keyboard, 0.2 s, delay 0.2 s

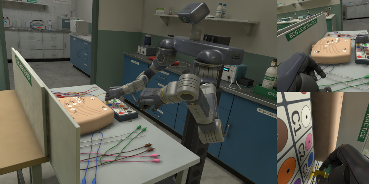R -150 524 1319, -57 60 57, -73 -5 -68, 0, tips 15 37 123, 16 59 124, 7 45 63, -10 43 56, -22 41 51. L 77 332 790, 0 85 53, 92 21 -33, 11, tips 15 -28 124, 15 -65 125, 6 -44 74, -10 -40 66, -21 -39 60. Base. Camera 590, 3 33 94, 100 -10 0

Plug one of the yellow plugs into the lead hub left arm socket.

R> d1 f5 k1 j2 index 0 -1 -1
